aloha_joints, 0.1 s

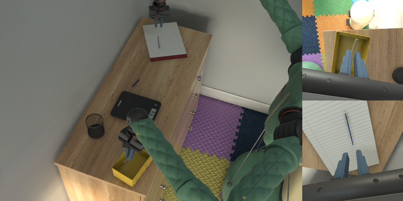R joints 116 44 -122 86 109 -78 -80, 880 -345 105, 0 -1 -100, 91 42 0, 18. L joints 128 69 -124 112 86 -94 -67, 696 520 147, 8 30 -95, 96 -26 0, 8. Torso joints 493. Camera 344 1249 1569, 21 -58 -79, -93 -36 2
[2.237, 1.212, -2.157, 1.952, 1.497, -1.647, -1.172, 0.07, 2.026, 0.774, -2.127, 1.506, 1.900, -1.370, -1.396, 0.17, 0.493]

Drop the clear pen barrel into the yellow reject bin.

[2.237, 1.212, -2.157, 1.952, 1.497, -1.647, -1.172, 0.00, 2.030, 0.774, -2.125, 1.501, 1.902, -1.378, -1.401, 0.17, 0.493]
